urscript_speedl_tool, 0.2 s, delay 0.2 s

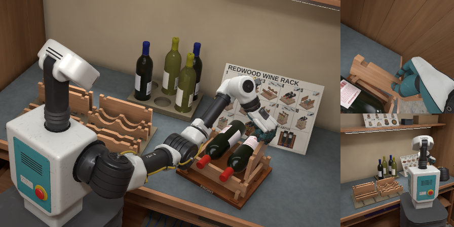R 432 1024 1222, 5 100 -2, 85 -5 -52, 1, tips 15 35 124, 16 60 125, 6 44 67, -9 40 59, -20 38 55. Base. Camera 1262, 6 61 79, 100 -10 0

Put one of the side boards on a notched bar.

speedl(in_tool([0.004, -0.001, 0.010, 0.00, 0.00, 0.00]), a=5)
rq_move(255)
set_thumb([0.000, 0.000, 0.000])
set_index([0.000, 0.000, 0.000])
set_middle([0.000, 0.000, 0.000])
set_ring([0.000, 0.000, 0.000])
set_little([0.000, 0.000, 0.000])
set_base([0.000, 0.000, 0.00])
